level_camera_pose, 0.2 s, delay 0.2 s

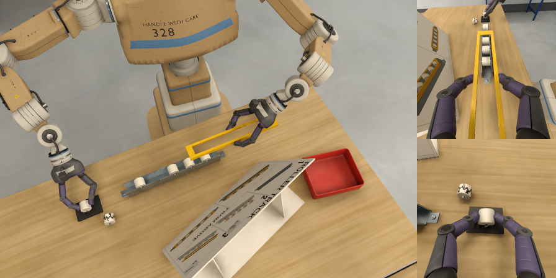R -422 987 307, 28 71 -65, -92 0 -39, 24, tips 0 -20 146, 0 20 146. L 45 917 500, -75 57 -32, -39 0 92, 38, tips 0 27 145, 0 -27 146. Base. Camera 1024, -3 88 47, 100 4 0
R394747327528571435408500461024t500500500i500500500 L511729375425557468461500592038t500500500i500500500 B500500500

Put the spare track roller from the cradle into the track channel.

R400733329528571435408500461009t500513495i500482493 L511729375425557468461500592023t500467485i500547476
